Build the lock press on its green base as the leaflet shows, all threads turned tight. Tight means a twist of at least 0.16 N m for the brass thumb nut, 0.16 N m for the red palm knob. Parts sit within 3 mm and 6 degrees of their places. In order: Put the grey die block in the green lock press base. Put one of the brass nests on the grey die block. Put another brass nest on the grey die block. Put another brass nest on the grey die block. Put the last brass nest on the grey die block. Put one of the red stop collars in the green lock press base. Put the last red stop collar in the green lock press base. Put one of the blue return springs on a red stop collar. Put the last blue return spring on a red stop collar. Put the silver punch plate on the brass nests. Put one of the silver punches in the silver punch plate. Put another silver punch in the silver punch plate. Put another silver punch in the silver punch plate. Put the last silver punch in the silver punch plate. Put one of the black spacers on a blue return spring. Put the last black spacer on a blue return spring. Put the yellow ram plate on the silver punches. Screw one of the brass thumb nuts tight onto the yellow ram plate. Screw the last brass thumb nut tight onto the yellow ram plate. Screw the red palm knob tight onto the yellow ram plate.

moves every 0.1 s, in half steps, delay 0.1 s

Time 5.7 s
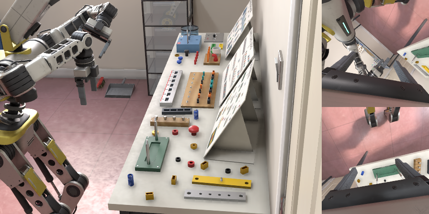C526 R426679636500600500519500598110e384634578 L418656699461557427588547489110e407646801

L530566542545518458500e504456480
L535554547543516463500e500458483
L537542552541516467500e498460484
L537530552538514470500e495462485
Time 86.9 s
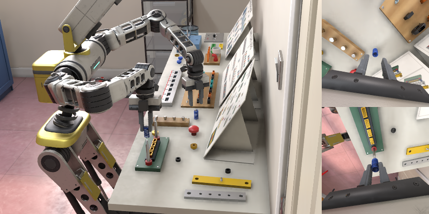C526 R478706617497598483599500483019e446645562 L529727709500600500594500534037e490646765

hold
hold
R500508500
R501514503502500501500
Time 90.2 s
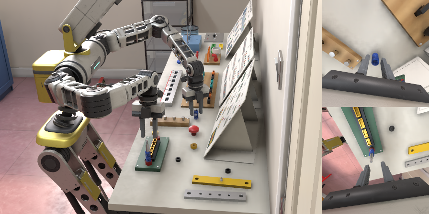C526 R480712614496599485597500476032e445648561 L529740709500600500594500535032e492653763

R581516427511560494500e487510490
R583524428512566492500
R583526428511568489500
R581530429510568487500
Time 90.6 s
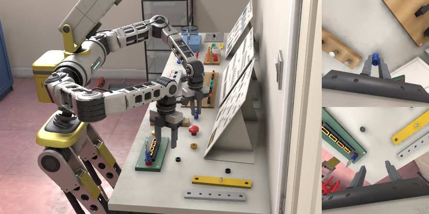C526 R497713599495600496576501435056e442651558 L529740709500600500594500535019e492653763

R581530429506568485500
R583530428504568484500
R583534428502566484500
R582540430502562486500
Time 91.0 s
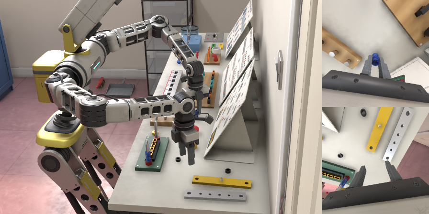C526 R513718585503600502540501408056e444655559 L529740709500600500594500535019e492653763

R572544439501554487500
R558546452498544488500
R540544471497530490500
R523540486499518493500
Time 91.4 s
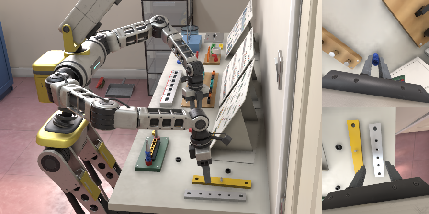C526 R530728570514599500493501400056e452661564 L529740709500600500594500535019e492653763

R508532497499510497500
R499524502
hold
R499504502
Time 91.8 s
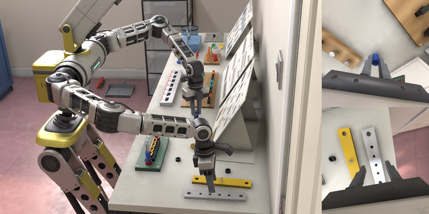C526 R533735568516599498484500401056e454664566 L529740709500600500594500535019e492653763

hold
hold
L500490500
L500476500500502500500
L496462494500506500500e495476502
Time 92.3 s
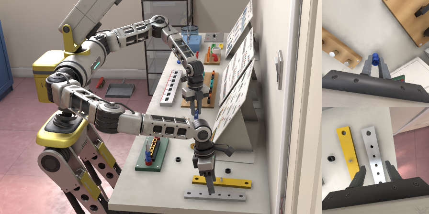C526 R533736568516599497484500401056e454665566 L528739709500600500594500535019e492652763

Re500492500 L487452484500514500500e497472497
L467442463500526500500e496466494
L449436445500536500500
L436438429502544501500
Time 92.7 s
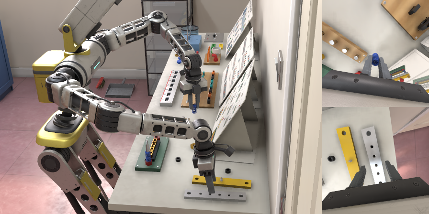C526 R533735568516599498484500401056e454664566 L525729705500600500597500525019e491646763

L428446421502550501500
L427450419499554502500
L425452418499554502500
L424452415500552500500e507466436
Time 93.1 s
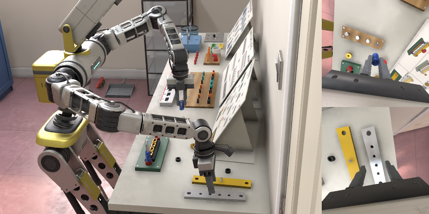C526 R533736568516599498484500401056e454664566 L510716689500600500599500488019e492640755

L424454415500552500500
L429456419499548502500
L434462428499540502500
L445474439500530500500
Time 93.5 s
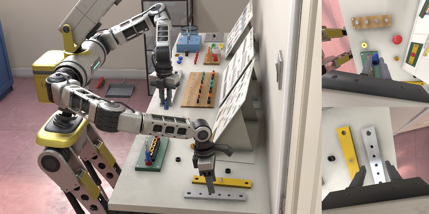C526 R533735568516599498484500401056e454664566 L496707673500600501589500455019e493633740

L459490453500522500500
L476506473497512501500
L490518492497506501500
L498520499
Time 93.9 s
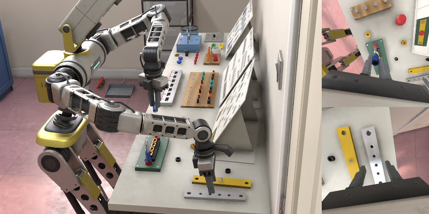C526 R533736568516599498484500401056e454664566 L485704660500600500577500437019e494632730

L500518500
hold
L502504501
hold
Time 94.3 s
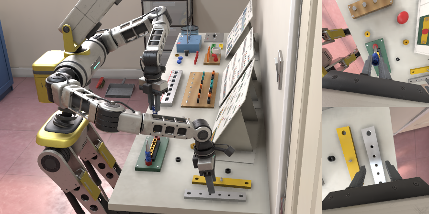C526 R533736568516599498484500401056e454664566 L485707660500600500577500436019e494634730

hold
L500506500
L499512502
L499516502
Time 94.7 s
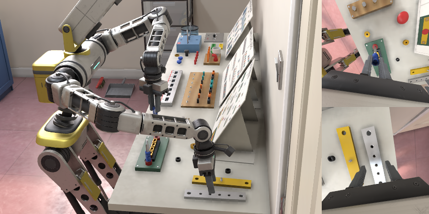C526 R533735568516599498484500401056e454664566 L485708660500600500577500436019e494634730

L500518500
L500522500e502504496
L500520500
L500516500
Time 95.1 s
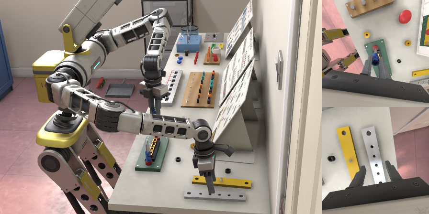C526 R533736568516599498484500401056e454664566 L485712661500600500577500436019e495636729

L500518500
L500530500
L500542500
L500548500
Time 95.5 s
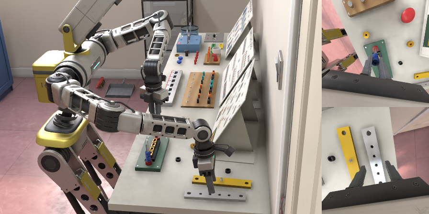C526 R533735568516599498484500401056e454664566 L485717660500600500577500436018e496638728

L500548500
L502550501
L502548501
L501532503
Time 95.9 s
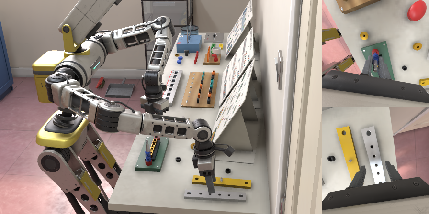C526 R533735568516599498484500401056e454664566 L485729660500600500577500436018e497644726

L501516503
L501506503
L501502503500500500500
hold
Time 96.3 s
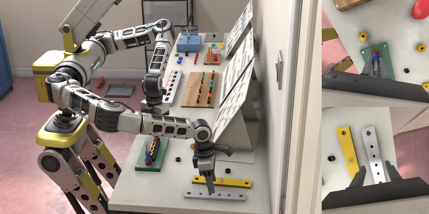C526 R533735568516599498484500401056e454664566 L485732660500600499577500436018e498646725

hold
L502500501500500500514
R500504500 L500498500
R504520500 L498484499
R510534497 L498464499
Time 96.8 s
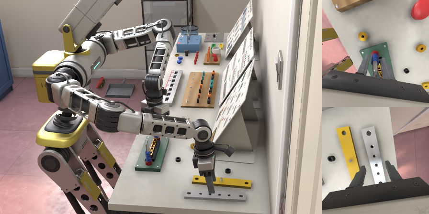C526 R533736568516599498484500401056e454664566 L485732660500600499577500436032e498647725

R510540497499500497500 L500440500e492462510
R507536499 L500426500e488454513
R504524500500500500500 L500434500
R503510499500500500460 L500452504500502500497
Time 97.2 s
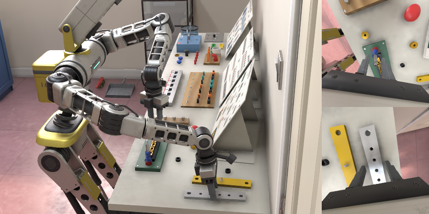C526 R535744568517598497484500401056e456668569 L485720660500600499577499436032e496639727

R502502501500500500460 L503460520499508502500
R500500500500500500460 L502468542496516505500
R500500500500500500490 L505490573495524507500
R500500500500500500490 L503514598494532509500
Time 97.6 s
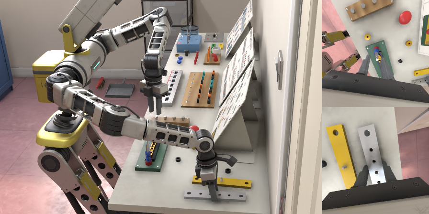C526 R535745568517598497484500401040e457669570 L485711665498600498573500431029e495636735

R500500500500500500490 L502532611494538510500
L504540614494542510500e470540622
L503542605495538511500e464536606
L501540589496530509500
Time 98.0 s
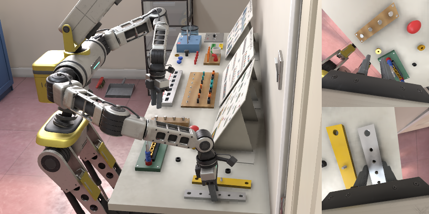C526 R535745568517598497485500401040e457669569 L485717688490599494551500414029e491643761

L499538562498522506500
L498536536500514504500
L500530517
L503522508
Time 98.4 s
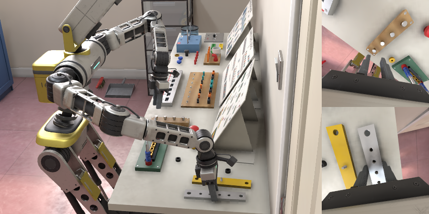C526 R535745568517598497484500401040e457669569 L485725702484598494535500407029e485650774

hold
L502502501
hold
hold
R500490500 L501500498
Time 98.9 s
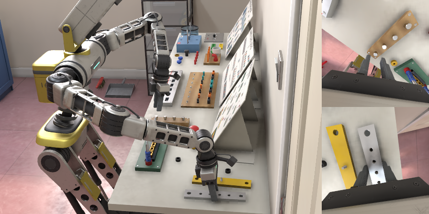C526 R535745568517598497484500401040e457669569 L486728703483598494535500406029e485651774

R499478502
R496464505500494500500
R490454515500486500500
R475446535500474500500
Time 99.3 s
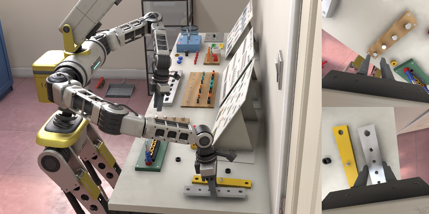C526 R534740569517599498488500401040e456667568 L486728703484598494535500406029e485651774

R459444559500464500500
R446446575500454500500
R437452587502446501500
R433458591501442503500
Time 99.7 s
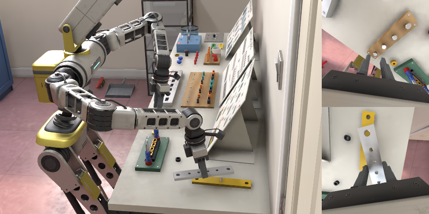C526 R525728582518598503517500401040e448660562 L486728703483598494535500406029e485651774

R430462593499440502500
R429464594500438500500
R429464594502438501500e489480495
R432464593501438503500
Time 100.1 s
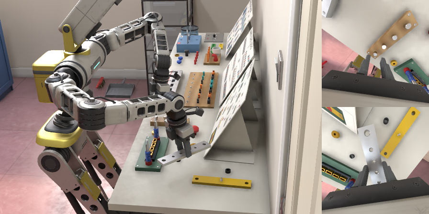C526 R510720602515598510559499419040e442657558 L486728703483598494535500406029e485651774

R432464593501438503500
R429464594502440501500
R430464593500444500500
R435468586500450500500
